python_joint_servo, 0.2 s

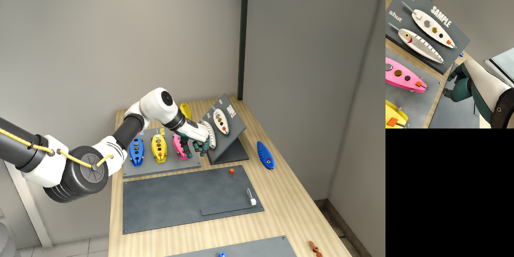R joints 16 30 72 -5 -75 71, 446 -560 58, 0 1 -100, 26 -97 -1, 12, tips 15 28 124, 15 66 126, 7 43 74, -10 40 66, -21 39 59. Torso joints 430. Base. Camera -338 -632 646, 84 8 -53, 8 -100 -4
arm.servo_j([0.271, 0.529, 1.249, -0.089, -1.312, 1.231])
arm.gripper.move(0.012)
arm.move_thumb(0.015, 0.028, 0.124)
arm.move_index(0.015, 0.066, 0.126)
arm.move_middle(0.007, 0.043, 0.074)
arm.move_ring(-0.010, 0.040, 0.066)
arm.move_little(-0.021, 0.039, 0.059)
torso.move(0.430)
base.move(0.000, 0.000, 0.000)

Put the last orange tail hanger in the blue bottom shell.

arm.servo_j([0.287, 0.624, 1.134, 0.005, -1.207, 1.192])
arm.move_thumb(0.015, 0.027, 0.125)
arm.move_ring(-0.010, 0.041, 0.066)
